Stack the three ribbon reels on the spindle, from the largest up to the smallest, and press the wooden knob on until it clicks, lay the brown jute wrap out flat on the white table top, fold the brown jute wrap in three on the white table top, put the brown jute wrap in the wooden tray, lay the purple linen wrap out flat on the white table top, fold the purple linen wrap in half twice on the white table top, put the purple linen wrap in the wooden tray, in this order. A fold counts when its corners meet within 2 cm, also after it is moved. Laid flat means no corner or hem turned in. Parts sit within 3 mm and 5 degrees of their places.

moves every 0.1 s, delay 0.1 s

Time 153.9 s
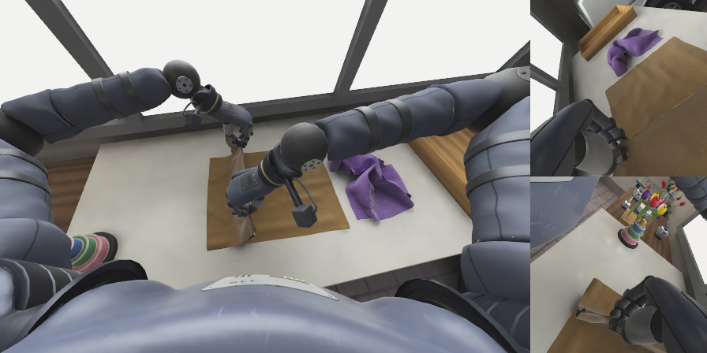C558 R493598289501600500401501487000t515544624i520558625m504554627r487549621l472552609e592541309 L485598344499600500401499484000t515463624i521449626m503451627r487453622l472451609e390552303 E503558

R531465504 L531465506500499500500
R531466504 L531465506
R530467503 L530466505e528479516
R528469502500499500500 L528468505
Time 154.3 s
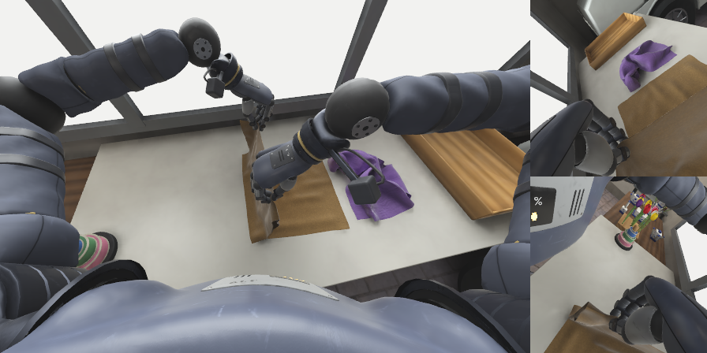C558 R506582291501600500401501487000t515544624i520558625m504554627r487550621l472552609e607535299 L498583346499600500401499483000t515463624i521449626m503451627r487453622l472451609e402545311 E503558

R521475502 L521475504
R514483501 L514483503
R506492501 L506492502
hold
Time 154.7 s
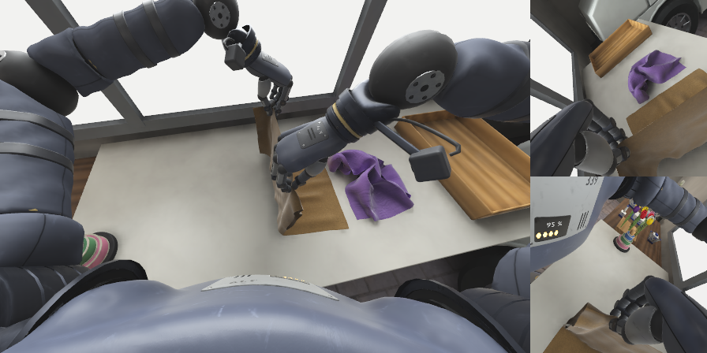C558 R515573292501600501401501486000t515544624i520558625m504554627r487550621l472552609e616533290 L507573347499600500401499483000t515463624i521449626m503451627r487453622l472451609e411539316 E503558

hold
hold
R500501499
hold
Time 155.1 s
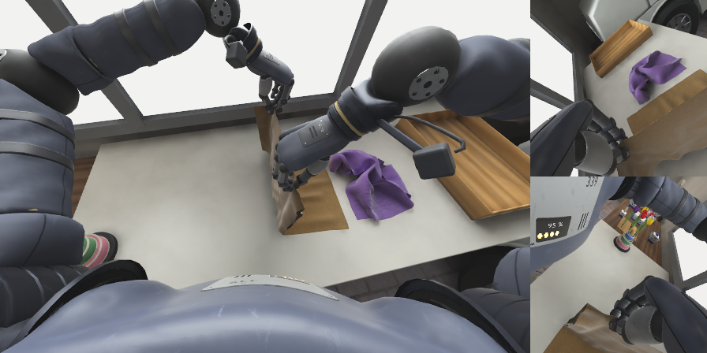C558 R515573292501600501401501486000t515544624i520558625m504554627r487550621l472552609e616533290 L507573347499600500401499483000t515463624i521449626m503451627r487453622l472451609e411538316 E503558

hold
hold
hold
hold
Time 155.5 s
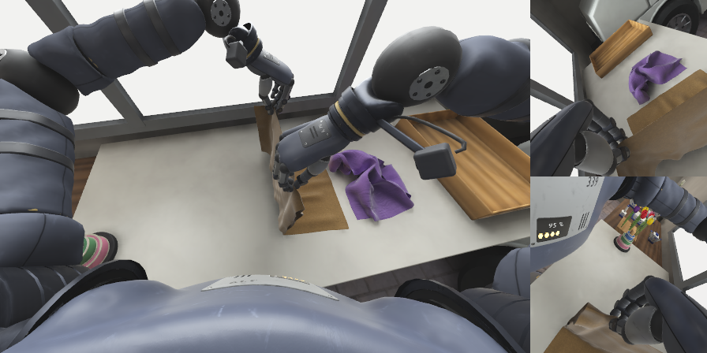C558 R515573292501600501401501486000t515544624i520558625m504554627r487550621l472552609e617533290 L507573347499600500401499483000t515463624i521449626m503451627r487453622l472451609e411538316 E503558

hold
hold
hold
hold
